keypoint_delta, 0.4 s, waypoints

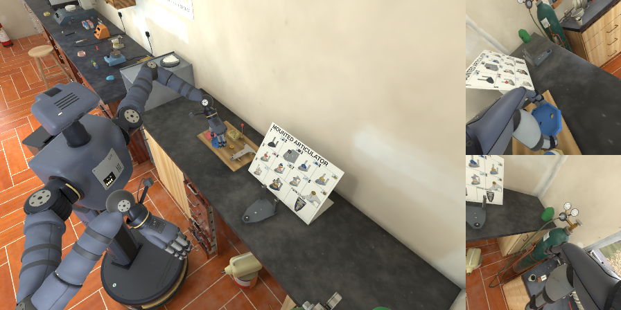R -202 804 385, 0 100 0, 95 0 -30, 96, tips 15 -12 123, 21 106 124, 4 106 125, -13 107 122, -28 104 102. L -94 1006 1056, 1 100 1, -60 0 80, 67, tips 15 -5 125, 24 -85 125, 7 -89 126, -10 -43 56, -22 -42 51. Base. Camera 1973, -1 73 69, 100 1 0

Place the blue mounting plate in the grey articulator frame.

R500500500t500500500 L520509354510501486490500507t501486500i499506500m500507499r500500500l501500500
